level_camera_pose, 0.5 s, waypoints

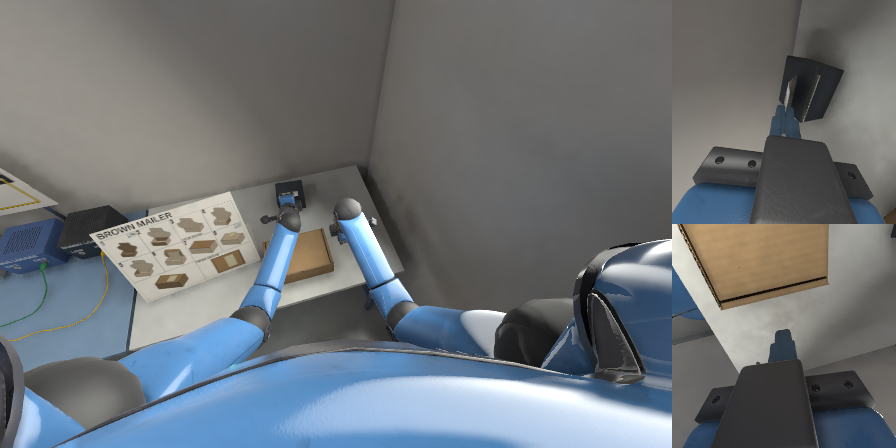R 21 775 422, -5 99 16, -26 -17 95, 0. L -185 749 587, -18 48 86, 10 88 -47, 0. Base. Camera 901, 0 85 53, 100 0 0
R505694355495599516474483595000 L454687397482548586510588453000 B500500500

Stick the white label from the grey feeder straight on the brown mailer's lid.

R505694355496599516475483595000 L461678371478535591508594466000 B499500500
